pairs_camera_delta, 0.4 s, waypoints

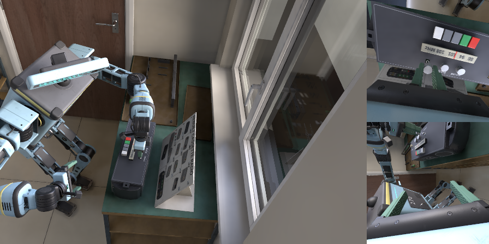R -456 227 1370, 19 -25 95, 7 97 24, 108. L -209 148 1578, -12 66 74, 9 -74 67, 21. Base. Camera 1461, 13 -65 -75

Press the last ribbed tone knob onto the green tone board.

R: position x=+0 y=+0 z=+0 | L: position x=+0 y=+4 z=+4 rotation rx=-0.3 ry=+0.2 rz=-0.2 grip=-8 | base forward=+0 left=+0 turn_left=+0.0
